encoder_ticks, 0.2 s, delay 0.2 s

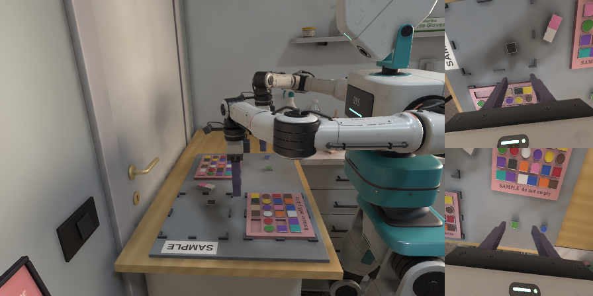R joints 90 61 -80 117 94 -99 56, 399 -270 118, 0 0 -100, 0 -100 0, 72. L joints 91 10 -91 77 -88 90 68, 493 9 73, -1 0 -100, 2 -100 0, 63. Torso joints 383. Base. Camera 446 829 509, 10 -93 -34, -99 -9 -5
3075,2746,1133,3378,3123,924,2685,72,3089,2166,1014,2925,1048,3072,2820,63,383,0,0,2048

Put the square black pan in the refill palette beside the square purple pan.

3075,2746,1133,3378,3123,924,2685,72,3087,2089,1014,2678,1044,3074,2662,38,383,0,0,2048
